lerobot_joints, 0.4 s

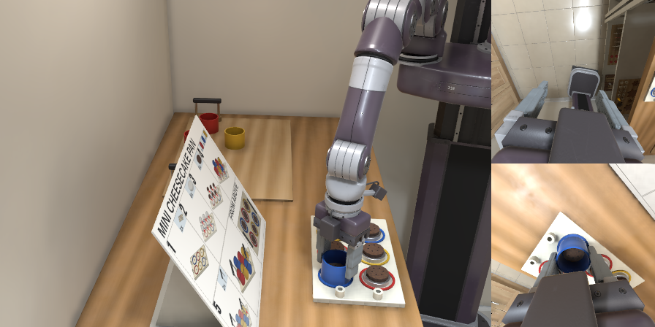R joints 8 70 11 64 0 35 19, 550 -258 906, 0 0 -100, -45 -89 0, 58. L joints 4 29 11 107 0 33 -3, 439 214 1094, 0 0 -100, 0 -100 0, 94. Torso joints 862. Base. Camera 1437 -149 1594, -84 -28 -47, -32 95 0
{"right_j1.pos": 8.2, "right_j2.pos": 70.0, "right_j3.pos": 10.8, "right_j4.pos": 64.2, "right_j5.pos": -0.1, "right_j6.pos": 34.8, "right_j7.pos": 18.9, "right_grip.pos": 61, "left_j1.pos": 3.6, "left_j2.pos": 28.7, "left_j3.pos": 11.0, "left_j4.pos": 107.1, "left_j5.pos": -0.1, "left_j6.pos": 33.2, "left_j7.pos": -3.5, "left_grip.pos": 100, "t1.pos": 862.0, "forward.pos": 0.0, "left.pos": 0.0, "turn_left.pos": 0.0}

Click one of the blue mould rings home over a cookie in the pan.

{"right_j1.pos": 8.1, "right_j2.pos": 70.7, "right_j3.pos": 10.8, "right_j4.pos": 63.6, "right_j5.pos": 0.1, "right_j6.pos": 34.9, "right_j7.pos": 18.7, "right_grip.pos": 51, "left_j1.pos": 3.5, "left_j2.pos": 28.8, "left_j3.pos": 10.9, "left_j4.pos": 106.9, "left_j5.pos": -0.1, "left_j6.pos": 33.5, "left_j7.pos": -3.4, "left_grip.pos": 100, "t1.pos": 860.9, "forward.pos": -0.1, "left.pos": 0.1, "turn_left.pos": 0.0}
